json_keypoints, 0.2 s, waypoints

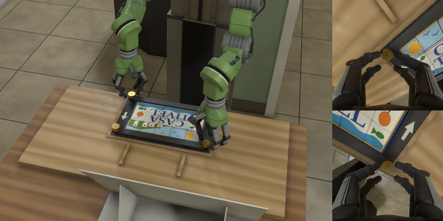R 337 -124 55, 0 0 -100, 65 -76 0, 32, tips 18 -24 146, 18 24 147, -18 23 146, -18 -23 146. L 469 209 55, 0 0 -100, -59 -80 0, 31, tips 19 24 146, 18 -24 147, -18 -24 147, -18 23 146. Base. Camera 1394 403 1004, -70 -26 -66, -35 94 1
{"right": {"points": [336.9, -123.6, 175.1, 319.9, -104.0, 55.1, 353.2, -143.4, 55.0], "thumb": [18.1, -23.8, 146.3], "index": [18.4, 23.8, 146.6], "middle": [-18.4, 23.1, 146.4], "ring": [-18.4, -23.1, 146.3]}, "left": {"points": [469.5, 208.7, 175.4, 454.1, 188.3, 55.3, 484.5, 229.4, 55.4], "thumb": [18.5, 23.6, 146.4], "index": [18.4, -23.6, 146.8], "middle": [-18.4, -23.6, 146.8], "ring": [-18.4, 22.7, 146.2]}, "base": [0.0, 0.0, 0.000]}

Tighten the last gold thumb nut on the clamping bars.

{"right": {"points": [337.2, -123.6, 175.0, 320.3, -103.9, 55.0, 353.7, -143.6, 55.0], "thumb": [18.1, -24.4, 146.3], "index": [18.4, 24.0, 146.6], "middle": [-18.4, 23.4, 146.5], "ring": [-18.4, -23.4, 146.4]}, "left": {"points": [470.0, 209.0, 175.2, 454.5, 188.6, 55.3, 484.9, 229.7, 55.2], "thumb": [18.5, 23.5, 147.0], "middle": [-18.4, -22.8, 146.2], "ring": [-18.4, 23.0, 146.3]}, "base": [0.0, 0.1, 0.000]}
